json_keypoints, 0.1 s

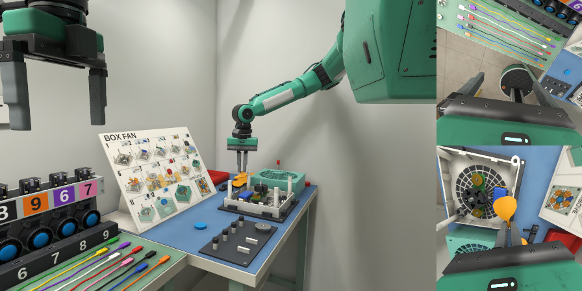R 434 -466 115, 0 0 -100, 99 14 0, 8. L 529 228 322, 0 0 -100, 0 -100 0, 110. Base. Camera 228 511 336, 29 -95 -13, -96 -30 1
{"right": {"points": [433.6, -465.7, 235.5, 419.7, -468.0, 115.5, 447.8, -464.1, 115.5]}, "left": {"points": [529.7, 228.0, 442.1, 529.4, 163.0, 322.0, 529.4, 293.0, 322.2]}, "base": [0.0, 0.0, 0.000]}

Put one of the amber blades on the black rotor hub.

{"right": {"points": [403.9, -437.8, 235.8, 393.4, -434.6, 115.9, 412.7, -440.1, 115.7]}, "left": {"points": [529.4, 228.1, 442.2, 529.0, 163.1, 322.2, 529.0, 293.1, 322.2]}}
